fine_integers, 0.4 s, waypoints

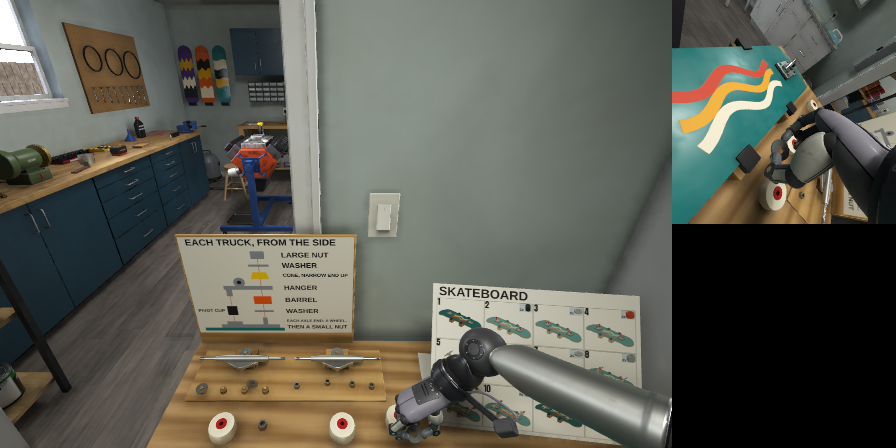R 457 -135 121, -2 -1 -100, -9 100 -1, 12, tips 14 21 91, 14 54 92, 6 38 53, -9 35 47. Base. Head 0 25. Camera 143 -2 675, 90 0 -43, 0 -100 0
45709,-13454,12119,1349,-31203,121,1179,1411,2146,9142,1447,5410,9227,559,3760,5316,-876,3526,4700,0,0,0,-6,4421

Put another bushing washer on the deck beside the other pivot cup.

37527,-20750,14467,9318,-29607,133,0,1408,2659,8892,1563,4659,8893,561,3763,5308,-874,3530,4692,10,2,1,-6,4421
